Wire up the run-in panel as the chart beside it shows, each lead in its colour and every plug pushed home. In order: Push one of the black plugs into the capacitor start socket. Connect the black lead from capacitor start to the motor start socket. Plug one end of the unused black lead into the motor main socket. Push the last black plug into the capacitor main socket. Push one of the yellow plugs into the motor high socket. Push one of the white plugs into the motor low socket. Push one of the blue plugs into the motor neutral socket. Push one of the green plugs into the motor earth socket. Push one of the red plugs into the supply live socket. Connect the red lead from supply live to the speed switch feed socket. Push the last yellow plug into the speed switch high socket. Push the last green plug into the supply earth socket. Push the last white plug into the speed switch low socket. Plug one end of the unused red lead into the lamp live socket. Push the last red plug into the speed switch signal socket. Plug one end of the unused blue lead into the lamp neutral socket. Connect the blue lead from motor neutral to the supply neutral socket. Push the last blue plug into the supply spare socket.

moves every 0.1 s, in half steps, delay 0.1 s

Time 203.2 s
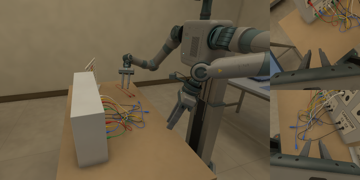C523 R480627552495582443400500508034e547597641 L538602392466594507520500598034e638516361

R522536598499450499500 L501498501
R522534598500450500500
R522536598500450500500
R522538595500452500500
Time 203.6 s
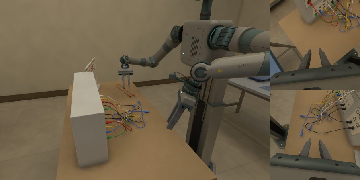C523 R483633568512581443402500480034e547590649 L538602392466594507520500598034e638516361

R522542592500452500500
R524548566500462500500
R523552533500474500500
R518542508
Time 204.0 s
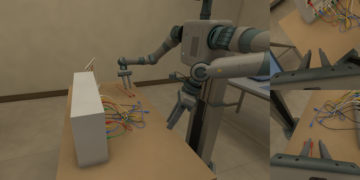C523 R486640582526581448411500455034e546585653 L538602392466594507520500598034e638516361

hold
hold
hold
hold
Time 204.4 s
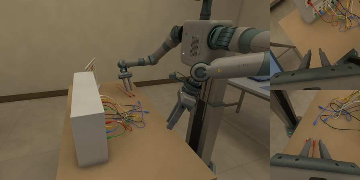C523 R489645583530581449413500450034e546587652 L538602392466594507520500598034e638516361

R503520500499500501496
R504540499499498501500
R506560497
R504566499
